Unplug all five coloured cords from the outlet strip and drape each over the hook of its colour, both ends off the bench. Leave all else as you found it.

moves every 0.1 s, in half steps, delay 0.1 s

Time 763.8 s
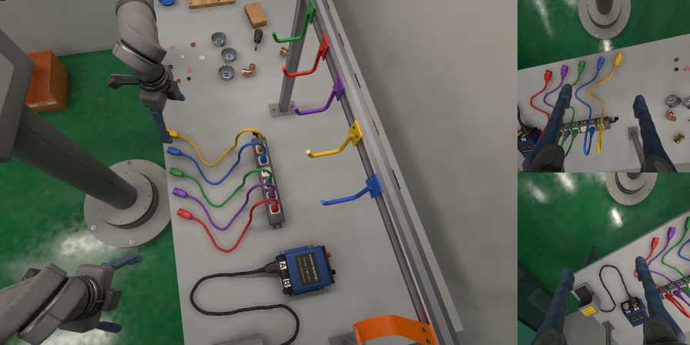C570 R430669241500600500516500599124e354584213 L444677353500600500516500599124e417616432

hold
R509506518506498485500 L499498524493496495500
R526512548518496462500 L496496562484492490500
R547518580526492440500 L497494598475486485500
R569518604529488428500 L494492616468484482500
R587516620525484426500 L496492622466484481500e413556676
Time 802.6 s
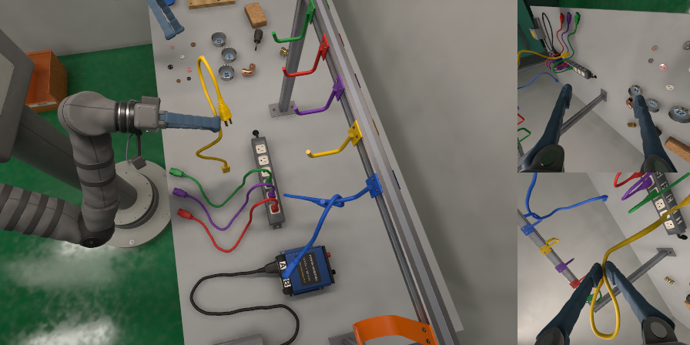C570 R480642330595529510469588536006e396689278 L441671424547571447497561579124e340629505

hold
hold
hold
R507478487488494494500
R516454472476488489500
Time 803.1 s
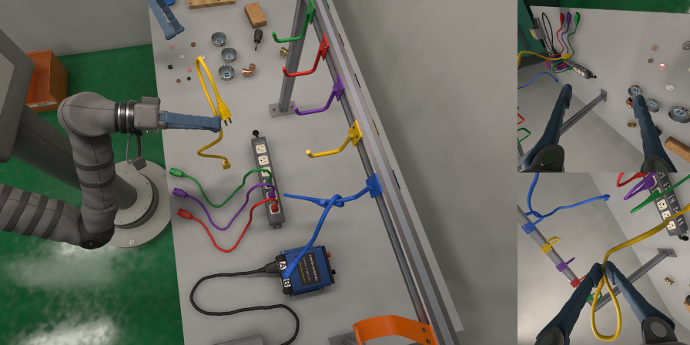C570 R481641329595529510469588535006e397689278 L441671424547571447497561579124e340629505

R524436460465482485500
R530430455462480485500
R539430456462480485500
R546432455463480483500
R554438459465482485500
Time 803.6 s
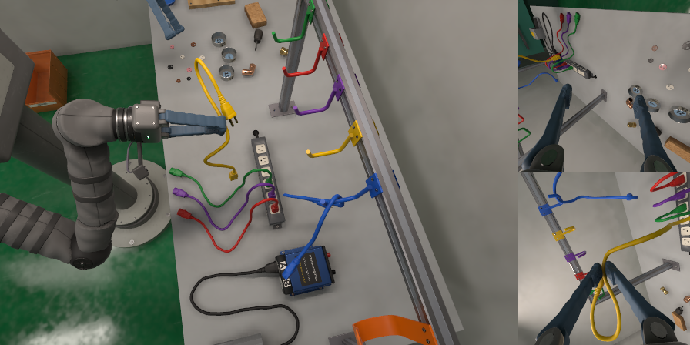C570 R486630322596523515475596512006e401679263 L441671424547571447497561579124e340629505

R563442460467482485500
R574446461467484485500
R585446459469484484500
R593444459467482485500
R600444458467482485500
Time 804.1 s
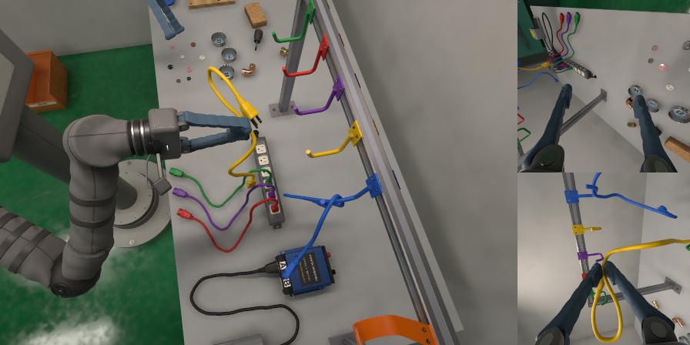C570 R499618314596518522485598486006e404665250 L441671424547571447497561579124e340629505

R601448462470484485500
R603456468474486487500
R604472483482490491500
R603486497
R588506516
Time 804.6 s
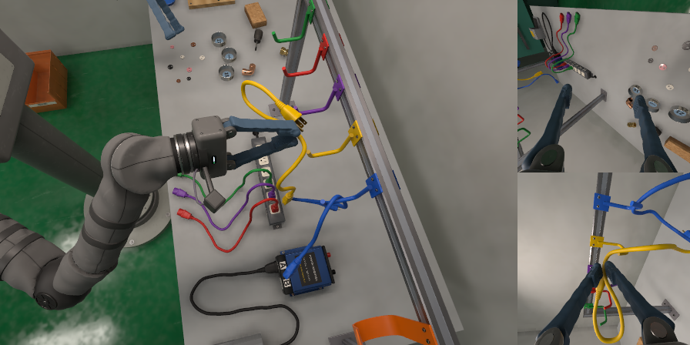C570 R518609308595515529495594466006e408651247 L441671424547571447497561579124e340629505

R569522531
R544546542499500498500
R525566544
R515590537e493556529
R511606527
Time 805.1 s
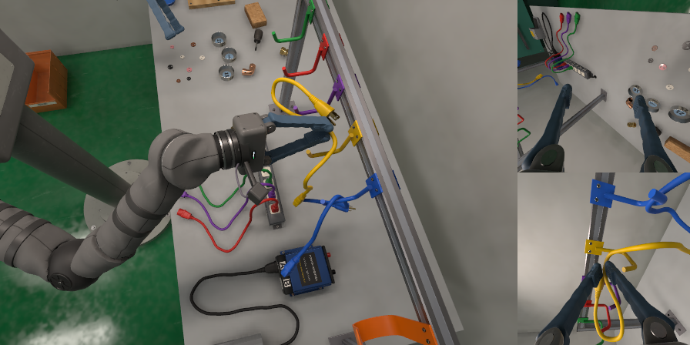C570 R534613313594514530497593463006e413650255 L441671424547571447497561579124e340629505

R511614514
R513616503
R511616491
R511608481
R506578479
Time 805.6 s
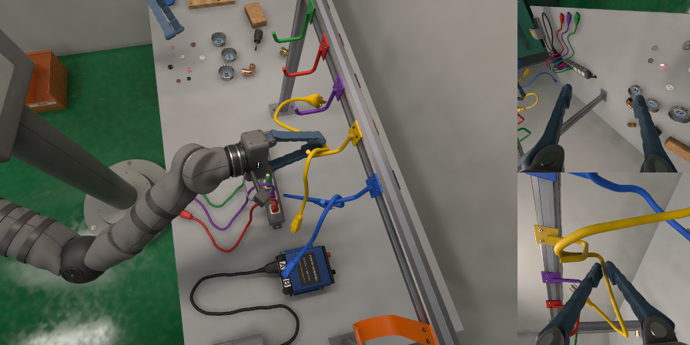C570 R536636316594514530498593463006e409662258 L441671424547571447497561579124e340629505

hold
hold
hold
hold
hold
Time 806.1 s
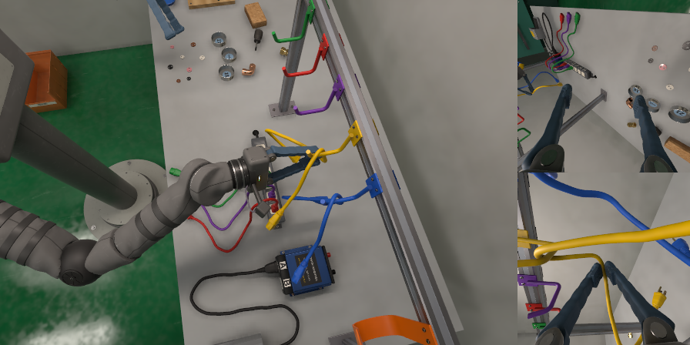C570 R537645313594514530498593463006e407666256 L441671424547571447497561579124e340629505

hold
hold
hold
hold
hold
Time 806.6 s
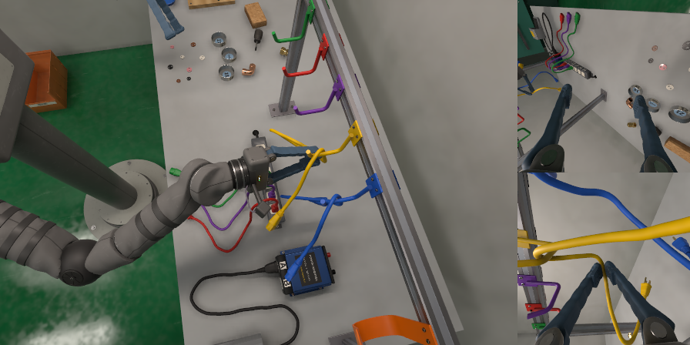C570 R537645313594514530498593463006e407666256 L441671424547571447497561579124e340629505

hold
hold
hold
R503502500500500500540
R503502500500500500540
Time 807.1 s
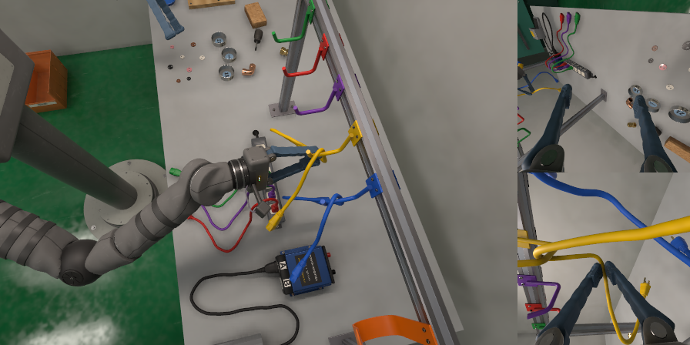C570 R537645313594514530498593463006e407666256 L441671424547571447497561579124e340629505

R501502502500500500540
R500500500501500502540
R500500500501500502540
R500498500500500500535
hold
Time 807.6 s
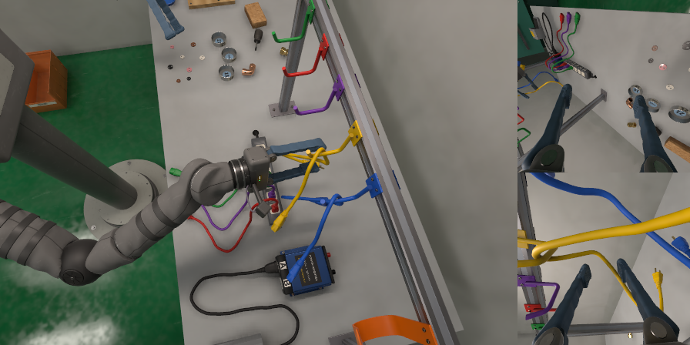C570 R537646313594514530497593463056e407666257 L441671424547571447497561579124e340629505

hold
R479500494
R438498481
R400498468
R376496461e421540425
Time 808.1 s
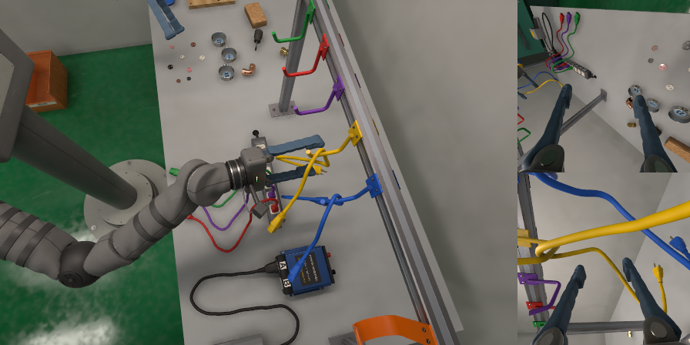C570 R535646313594514530498593463076e405667254 L441671424547571447497561579124e340629505

R387496465e427532433
R424498479e451520455
hold
hold
hold
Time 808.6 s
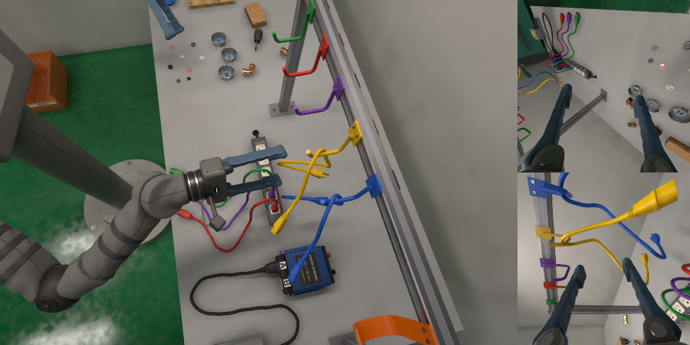C570 R515645306595514529498593463076e393673243 L441671424547571447497562579124e340629505

hold
hold
hold
hold
R489520496520510509464
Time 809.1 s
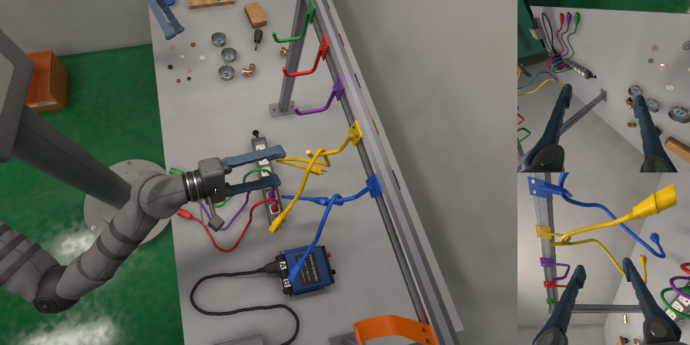C570 R515645306594514530498593463076e393673243 L441671424547571447497561579124e340629505

R478540495542520517500
R469556494559528525500
R467562494564530528500
R467564494565532530500
R467564494565532530500
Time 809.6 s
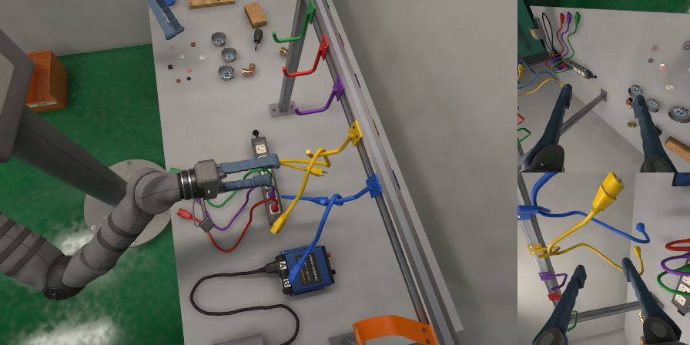C570 R510652305596518523483598490067e389683250 L441671424547571447497561579124e340629505

R467564494565532530500
R467564494565532530500
R467566494565532530500e472558595
R465566495565532530500
R465566498564532531500
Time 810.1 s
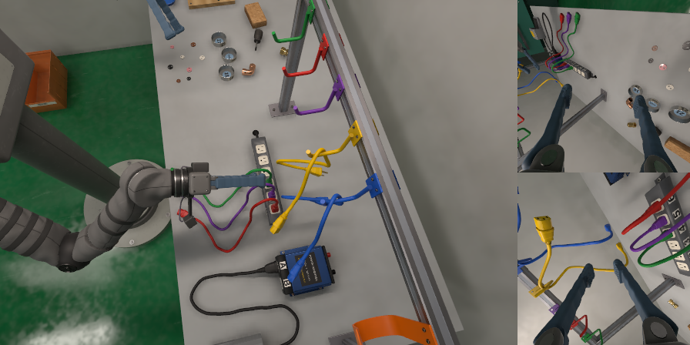C570 R504665304594530513467585540040e383697266 L441671424547571447497561579124e340629505

R463566496564532531500
R465564498564532531500
R466564496565532530500
R466566496565532530500
R465564498565532530500
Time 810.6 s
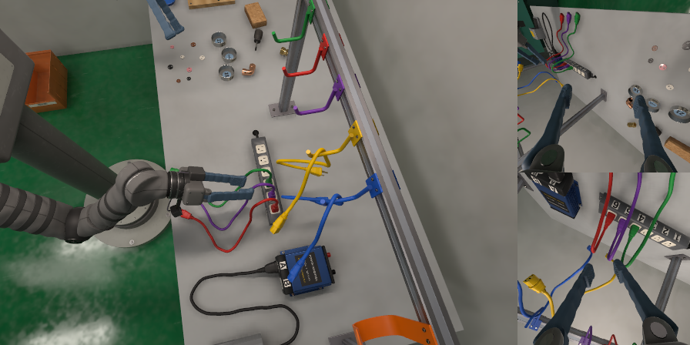C570 R496679303589545511465549580040e377704285 L441671424547571447497561579124e340629505

R465564498564532531500
R466560499560530529500
R476544499543520522500
R486526499
hold
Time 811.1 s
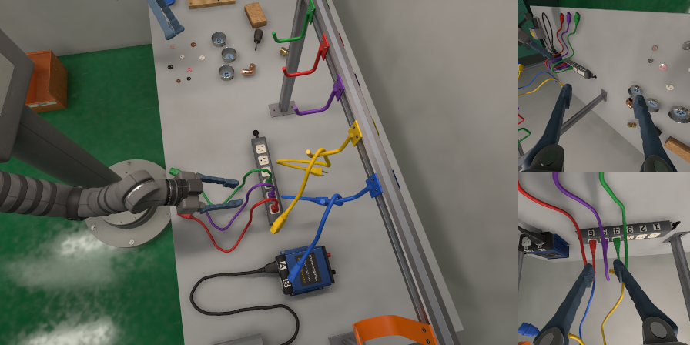C570 R490691303581556515479504598040e372707300 L441671424547571447497561579124e340629505

hold
hold
hold
R533524509
R567546516500500500491
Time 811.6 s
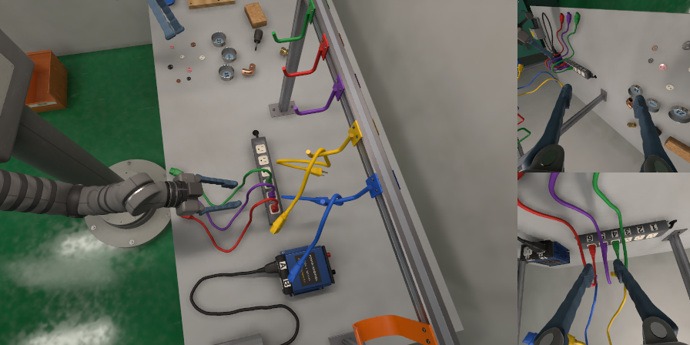C570 R489692303580558516480500598040e372707301 L441671424547571447497561579124e340629505

R586562518
R588562519
R581558517
R577554515
R567550513
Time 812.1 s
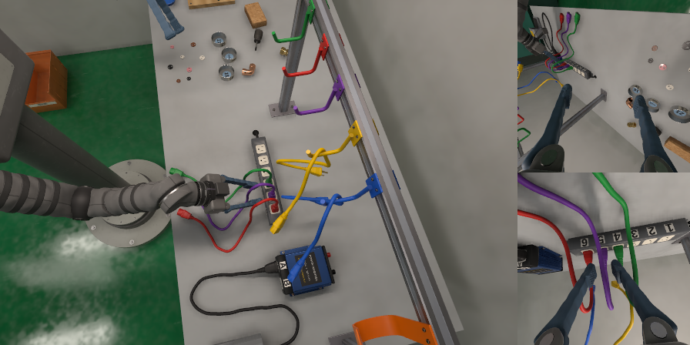C570 R505704307580558516480500598031e378704299 L441671424547571447497561579124e340629505

R560544511
R552538510
R546532509
R533524506
R523514502
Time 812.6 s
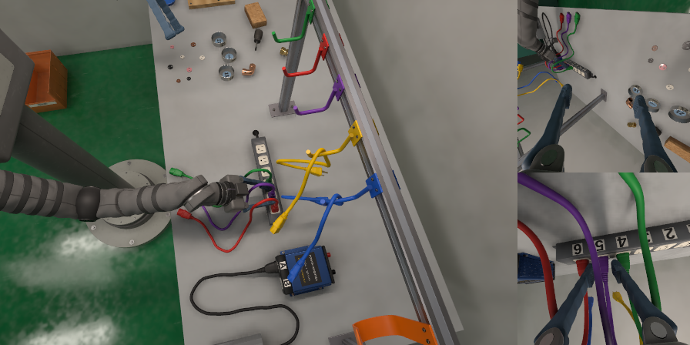C570 R517712309580558516480500598030e385700297 L441671424547571447497561579124e340629505

hold
hold
R504506499500500500471
hold
hold
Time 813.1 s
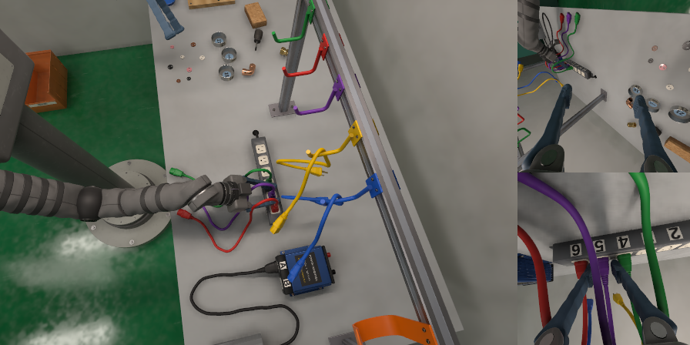C570 R518713309580558516480500598030e386699297 L441671424547571447497561579124e340629505

R503502500
hold
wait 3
R493494498501500494500
R489488496501500492500
R500488497500500500500
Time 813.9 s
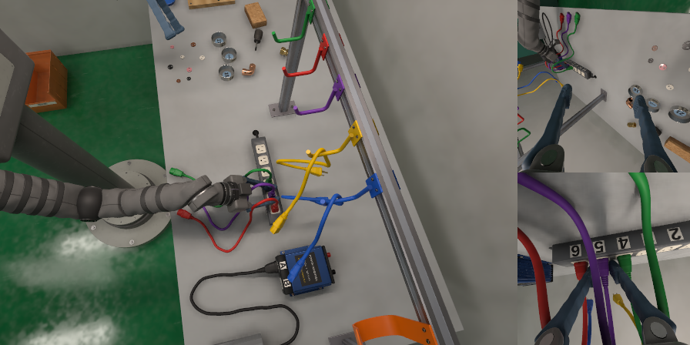C570 R519714309581557516480500598021e386699297 L441671424547571447497561579124e340629505

R511488501498500510500
R502488499498500504500
R490486498501502492500
R499486498501502494500
R510486500499500506500
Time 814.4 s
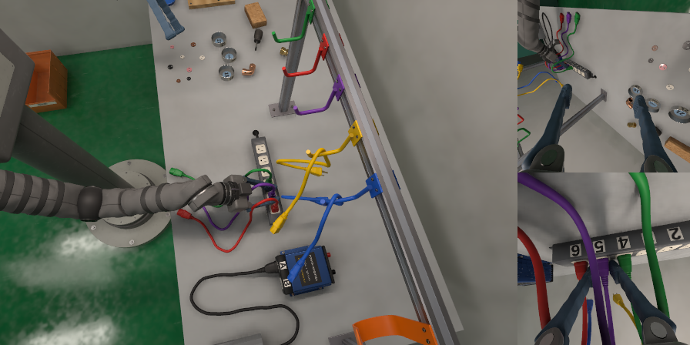C570 R518714309581557516481500598021e386699297 L441671424547571447497561579124e340629505

R502486499500500503500
R490484498501500492500
R499484498501500494500
R510484500499500506500
R502484499500500503500
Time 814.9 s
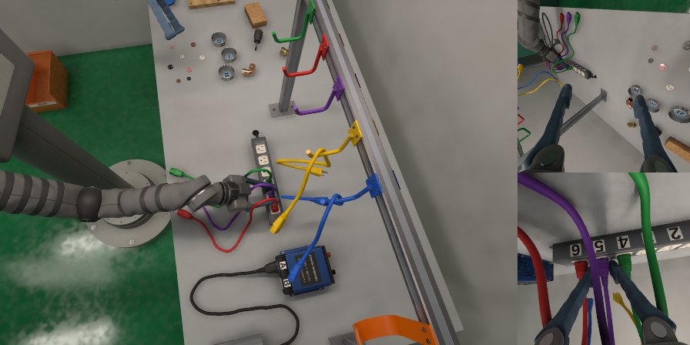C570 R518713309580558516481500598021e385700297 L441671424547571447497561579124e340629505

R490482498502500490500
R499482498502500493500
R511484501498500504500
R502484499498500501500
R490482498501500492500
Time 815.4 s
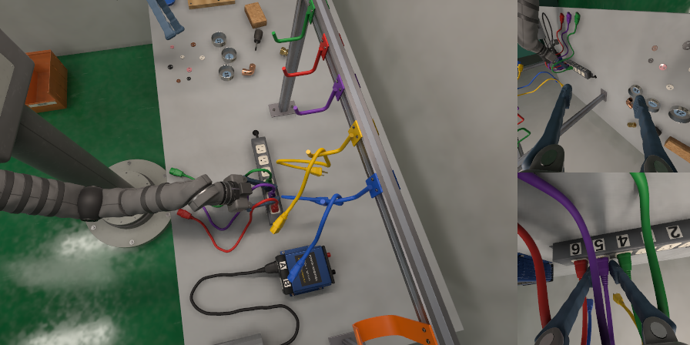C570 R519713309579559516480500598021e387699297 L441671424547571447497561579124e340629505

R499482498501500494500
R511484501499500506500
R502484499500500503500e509494511
R490482498502500490500
R499482498502502493500
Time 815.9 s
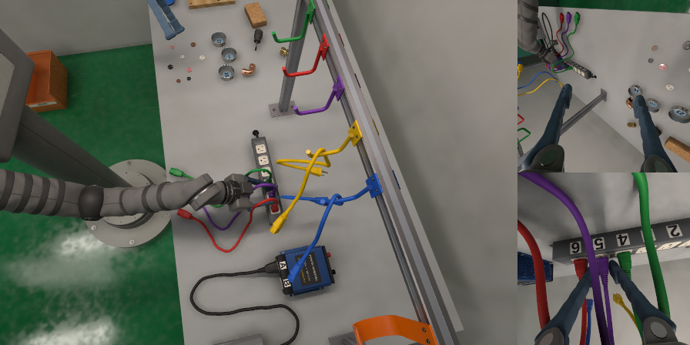C570 R519712309579559516480500598021e388698297 L441671424547571447497561579124e340629505

R510484500498500504500
R502484499500500503500
R490482498501500492500
R499482498501500494500
R511482501499500506500
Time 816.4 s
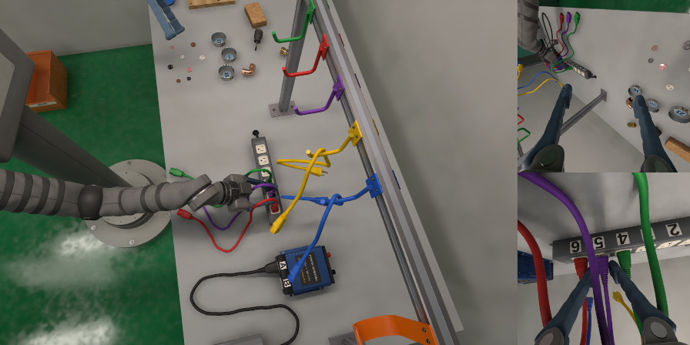C570 R518712309581557516480500598021e387699298 L441671424547571447497561579124e340629505

R511482501498500507500
R502480499499500498500
R497480500
hold
hold
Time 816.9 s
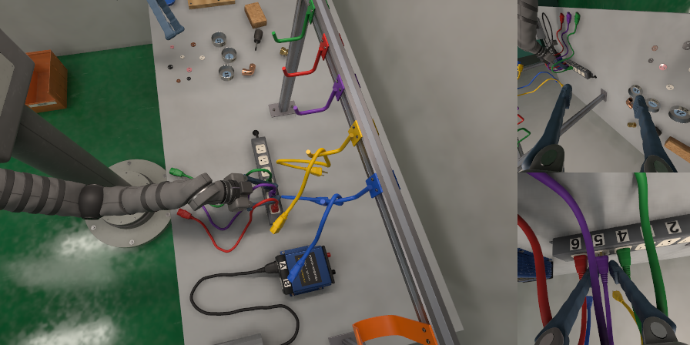C570 R519710309580558516480500598020e388698298 L441671424547571447497561579124e340629505

hold
R499502498500500500500
hold
R499494498
R500478500
R485468497
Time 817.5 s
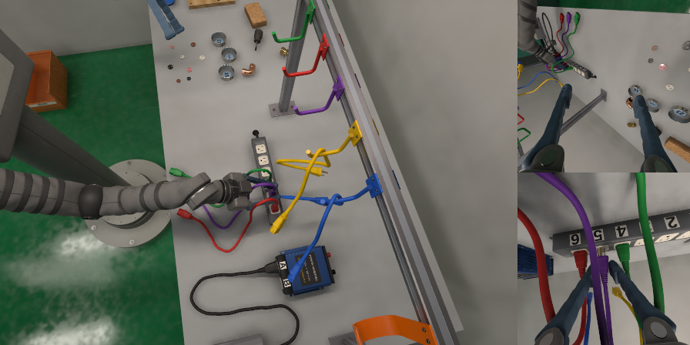C570 R519708309580557516480500598020e387698298 L441671424547571447497561579124e340629505

R457472494500500500500
R440492489
R440518489
R457542491
R475564495
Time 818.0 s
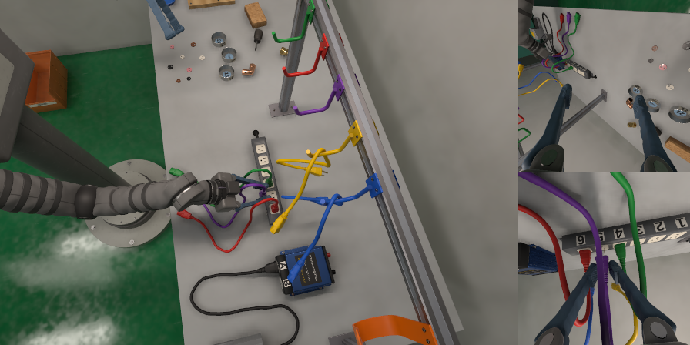C570 R510706308580557516481500598020e382702299 L441671424547571447497561579124e340629505

R490566498
R497550500
R497530500500500500531
hold
hold
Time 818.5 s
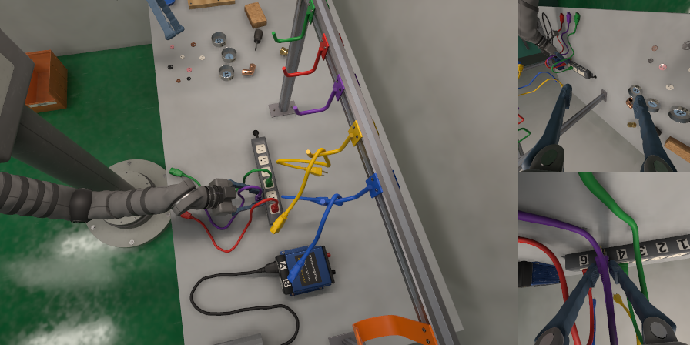C570 R508716307580557516481500598020e377705297 L441671424547571447497561579124e340629505

hold
hold
hold
hold
hold
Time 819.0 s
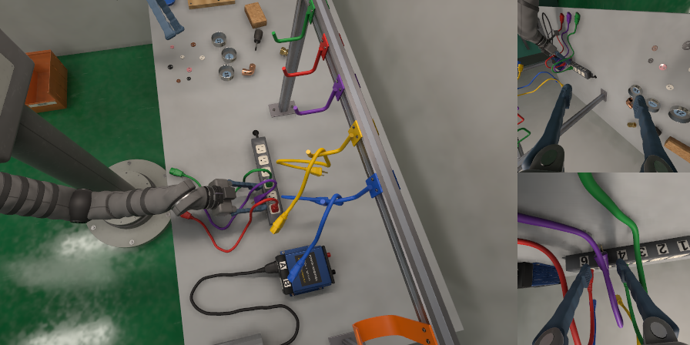C570 R508716307580557516481500598051e376705297 L441671424547571447497561579124e340629505

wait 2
R476508496488492502500
R452516492477482506500
R434522489468476508500
R433522490465474508500
R450516492474482506500
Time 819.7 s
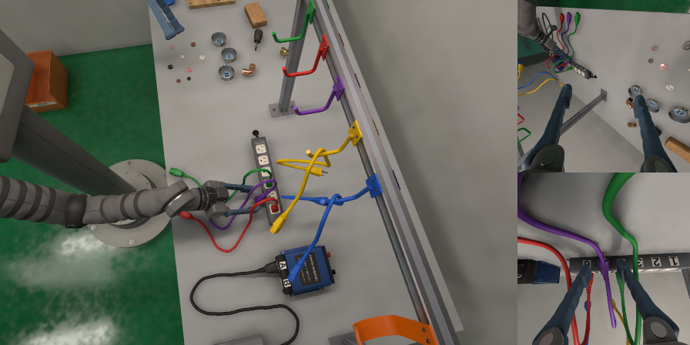C570 R501718306577561515472512595051e373707294 L441671424547571447497561579124e340629505

R468510495
hold
hold
hold
R500500500500500500460
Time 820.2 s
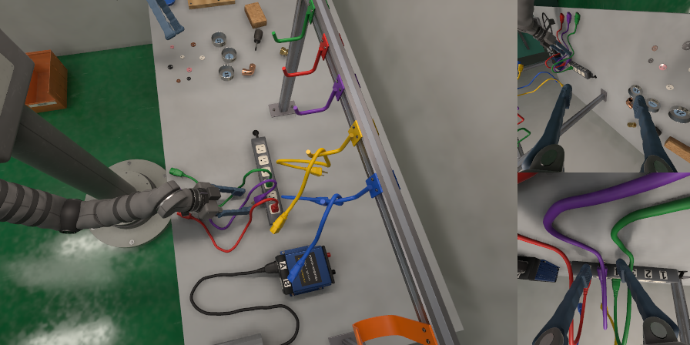C570 R495720305575564514466520592051e368709290 L441671424547571447497561579124e340629505

R500500500500500500460
R500500500500500500460
R500500500500500500460
R500500500500500500472
hold
hold
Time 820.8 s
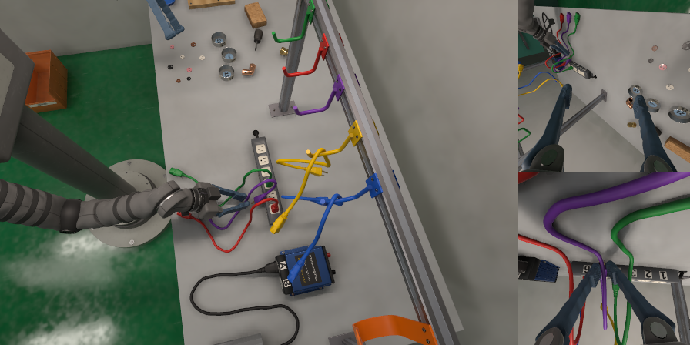C570 R495720305575564514466520592011e368709290 L441671424547571447497561579124e340629505

hold
hold
hold
R473480496496496498500
R447458489491494495500
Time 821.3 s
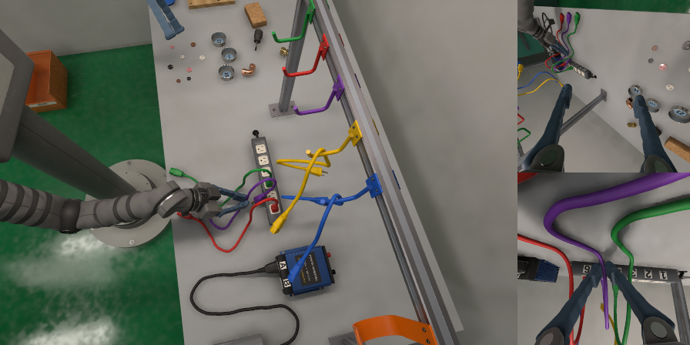C570 R495720305575564514466520592006e368709290 L441671424547571447497561579124e340629505

R432436486485490491500
R433422487481490489500e460512486
R447408489476486486500e480506485
R460394491472484484500e499498483
R475386495469482484500
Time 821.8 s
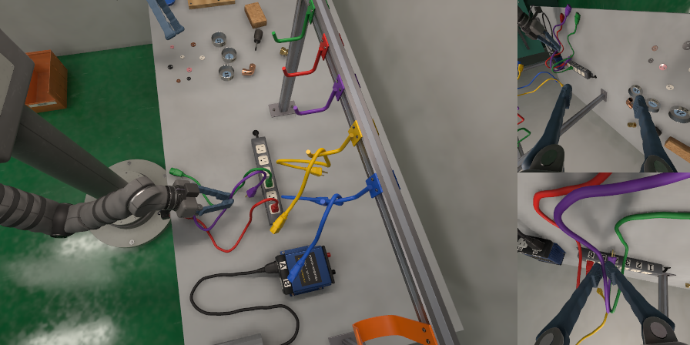C570 R483706302579560512461533586006e361711287 L441671424547571447497562579124e340629505

R483380498468482482500
R489382499468482482500
R491388502468482482500
R493392508466482481500
R497394513468482480500
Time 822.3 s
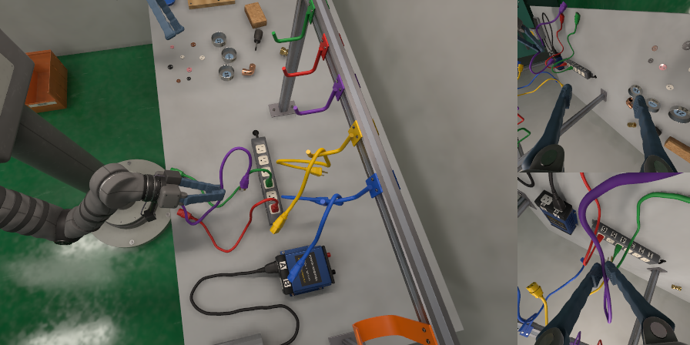C570 R480682302584553509457556570006e367709282 L441671424547571447497561579124e340629505

R501396520465480479500
R503396523465480479500
R504396530462478479500
R506396533461478477500
R507400538461478477500
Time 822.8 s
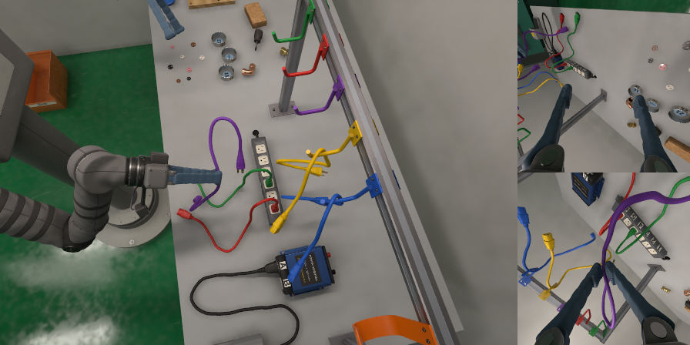C570 R480661306590542510458578547006e378703277 L441671424547571447497561579124e340629505

R510406538462478479500e557458485
R510410538465480479500e556456486
R510412538465480479500e554454484
R513412538465480479500
R516412539465480479500
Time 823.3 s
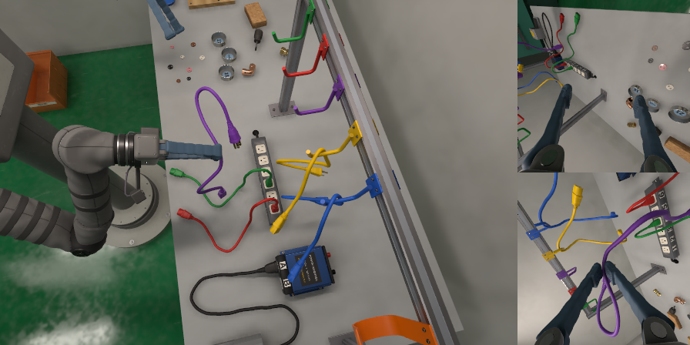C570 R482644313594533513465591522006e390694274 L441671424547571447497561579124e340629505

R523414538465480479500
R532416536465480479500
R543422534466480481500
R554428531471482483500
R567436528473484483500
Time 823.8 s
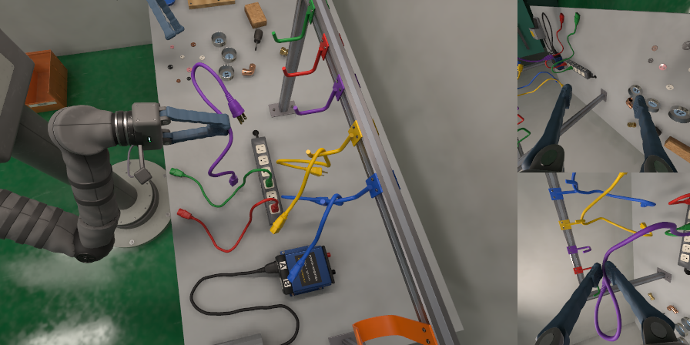C570 R488625322595523520479597491006e401681269 L441671424547571447497561579124e340629505

R578440527475484485500
R588440526475486485500e540436496
R593442525475486485500e540436501
R593448525477486485500
R590456522481488487500
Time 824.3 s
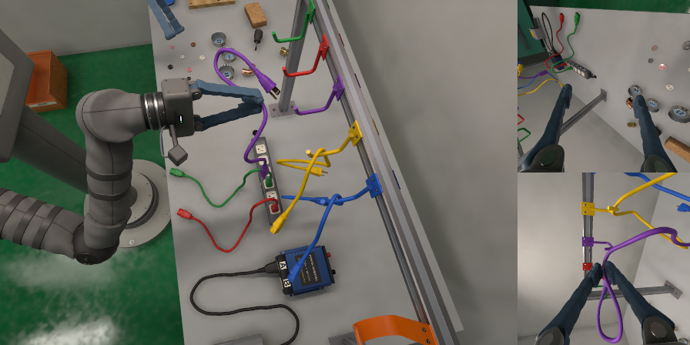C570 R505613328595517526491595471006e411667268 L441671424547571447497561579124e340629505

R589468518487492490500
R587482515492494493500
R583492513
R575502514
R557514523
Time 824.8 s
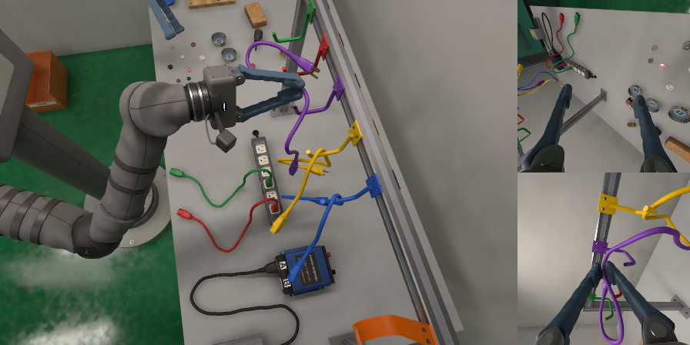C570 R523608331594515530497593463006e417656270 L441671424547571447497561579124e340629505

R535530534
R517548537
R509560534
R509572526
R509580521
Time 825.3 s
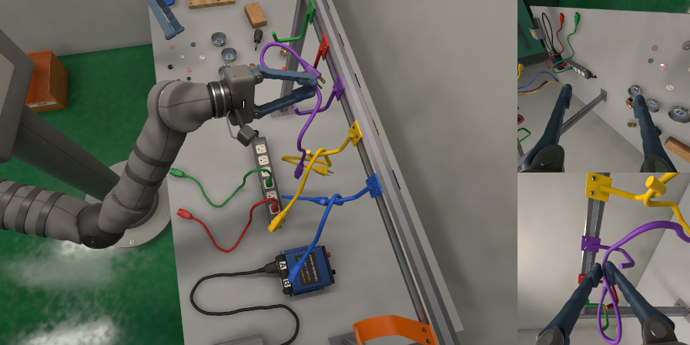C570 R529615337594514530498593463006e418657275 L441671424547571447497561579124e340629505

R510586512e479550509
R509588508
R510590502
R509592495
R509588485
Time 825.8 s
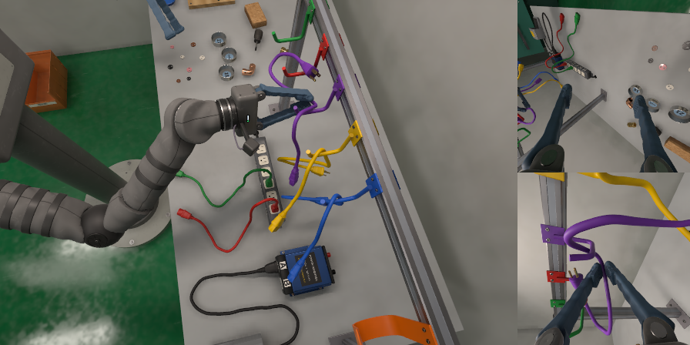C570 R531633340594514530498593463006e414666277 L441671424547571447497561579124e340629505

R508580478
R506556482
R504532489
hold
hold
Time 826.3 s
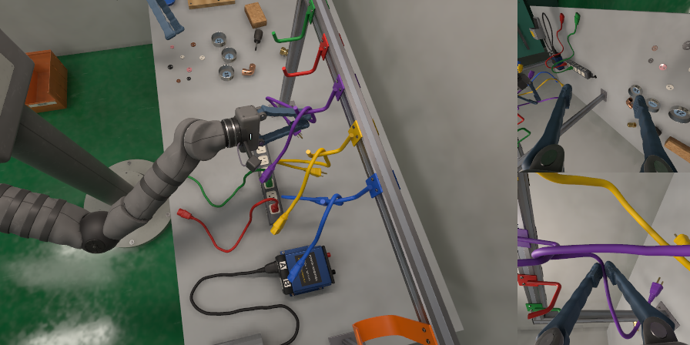C570 R532645337594514530498593463006e409672274 L441671424547571447497561579124e340629505

R500502500
hold
hold
hold
hold
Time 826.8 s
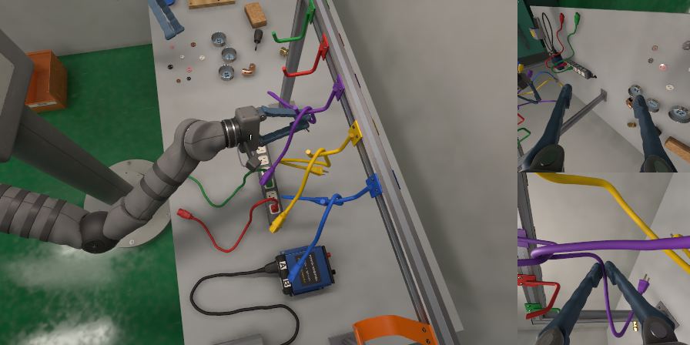C570 R532645337594514530498593463006e409673274 L441671424547571447497561579124e340629505

hold
hold
hold
hold
hold
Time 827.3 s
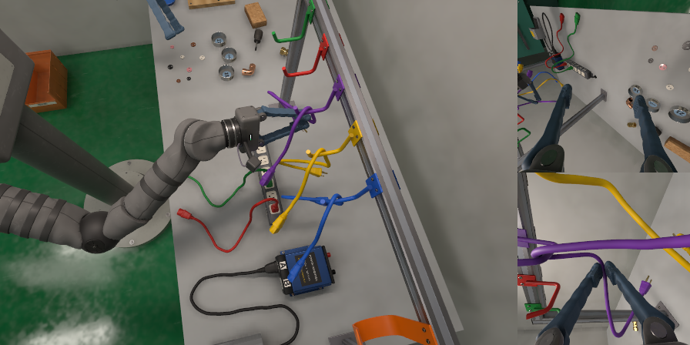C570 R532645337594514530498593463006e409673274 L441671424547571447497561579124e340629505

R500500500500500500540
R500500500500500500540
R500500500500500500540
R500500500500500500540
R500500500500500500540
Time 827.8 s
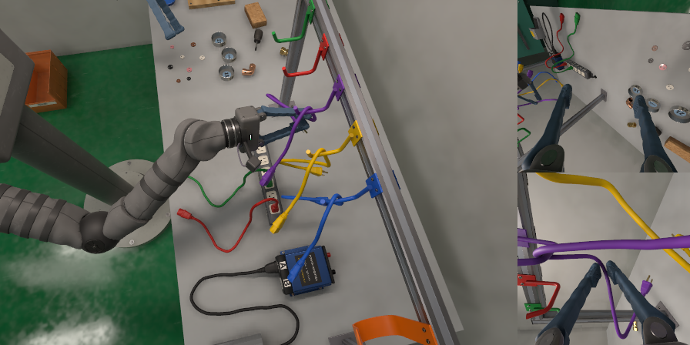C570 R532645337594514530498593463012e409673274 L441671424547571447497561579124e340629505

R500500500500500500540
hold
hold
hold
hold
